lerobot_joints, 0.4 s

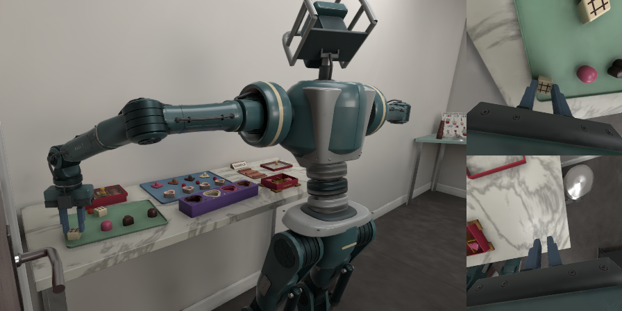R joints 55 83 -59 115 -94 88 23, 366 -396 1000, 0 1 -100, 14 -99 -1, 13. L joints 82 99 -107 71 100 -67 -49, 247 694 915, 0 0 -100, -32 -95 0, 29. Torso joints 464. Base. Camera -606 690 1331, 83 -50 -25, -51 -86 3
{"right_j1.pos": 54.9, "right_j2.pos": 83.5, "right_j3.pos": -58.5, "right_j4.pos": 115.5, "right_j5.pos": -94.3, "right_j6.pos": 88.3, "right_j7.pos": 22.9, "right_grip.pos": 12, "left_j1.pos": 81.6, "left_j2.pos": 99.4, "left_j3.pos": -106.6, "left_j4.pos": 71.5, "left_j5.pos": 99.7, "left_j6.pos": -66.9, "left_j7.pos": -49.0, "left_grip.pos": 27, "t1.pos": 463.8, "forward.pos": 0.0, "left.pos": 0.0, "turn_left.pos": 0.0}

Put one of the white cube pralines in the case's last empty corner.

{"right_j1.pos": 54.9, "right_j2.pos": 83.5, "right_j3.pos": -58.5, "right_j4.pos": 115.5, "right_j5.pos": -94.3, "right_j6.pos": 88.3, "right_j7.pos": 22.9, "right_grip.pos": 12, "left_j1.pos": 81.7, "left_j2.pos": 99.9, "left_j3.pos": -105.7, "left_j4.pos": 71.9, "left_j5.pos": 99.2, "left_j6.pos": -67.9, "left_j7.pos": -48.8, "left_grip.pos": 25, "t1.pos": 463.8, "forward.pos": -0.1, "left.pos": 0.1, "turn_left.pos": 0.0}
